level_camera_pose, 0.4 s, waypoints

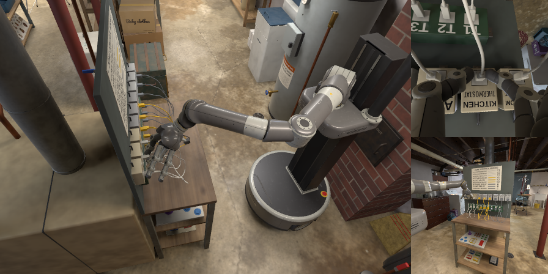R -200 869 609, -68 69 -26, 30 -7 -95, 18, tips 0 -21 175, 30 116 164, 0 20 178, -30 116 164. Base. Camera 1919, 3 77 63, 100 -3 0
R450717402432569474530493405018t500500500i500500500m500500500r500500500 B500500500

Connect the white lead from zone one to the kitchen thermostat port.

R455711407432569474530493405025t500496501i500508493m500503500r500507494
